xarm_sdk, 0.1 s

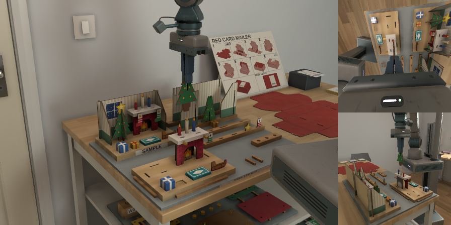R 348 393 275, 0 0 -100, 95 31 0, 3. Camera -577 711 549, 90 -26 -36, -27 -96 1
arm.set_servo_cartesian([348.1, 392.6, 275.0, -180.0, 0.0, 108.3])
arm.set_gripper_position(23)

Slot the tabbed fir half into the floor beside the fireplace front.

arm.set_servo_cartesian([317.3, 432.9, 282.7, -179.9, -0.2, 108.4])
arm.set_gripper_position(3)
